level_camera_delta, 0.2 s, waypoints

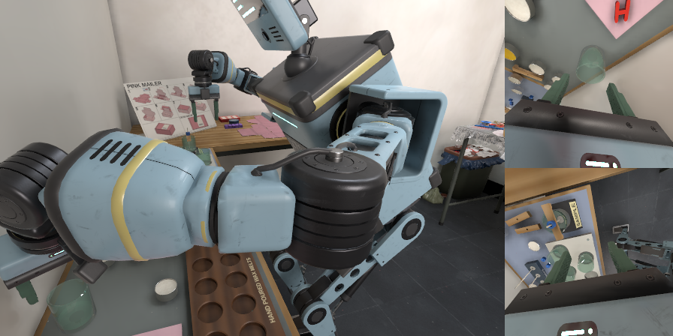R -183 245 1067, 0 100 0, 96 0 28, 70. L -295 320 325, -29 91 29, -69 1 -72, 70. Base. Camera 408, -1 40 92, 100 2 0

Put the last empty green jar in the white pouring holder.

R500500500 L500503500500500500500
